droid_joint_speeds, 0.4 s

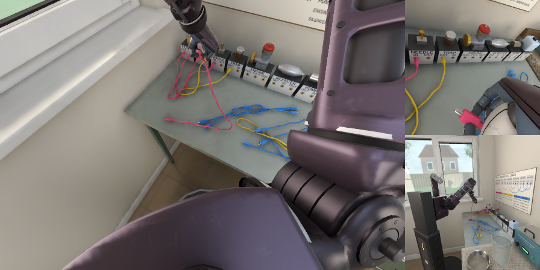R joints 133 23 -138 96 -70 78 -29, 520 -157 220, 18 25 -95, -7 -96 -27, 1, tips 15 29 89, 15 49 91, 6 38 53, -9 36 47, -18 35 42. Torso joints 635. Base. Head -19 62. Camera 112 -23 517, 44 -15 -88, -33 -94 0

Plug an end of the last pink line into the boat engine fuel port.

[-0.09, 0.45, -0.19, -0.32, 0.06, 0.01, 0.11, 1.00, -0.003, -0.014, 0.009, -0.004, 0.012, 0.010, 0.000, 0.000, 0.000, 0.000, 0.000, 0.000, 0.000, 0.000, 0.000, 0.000, 0.000, 0.000, 0.000, 0.00, 0.00]
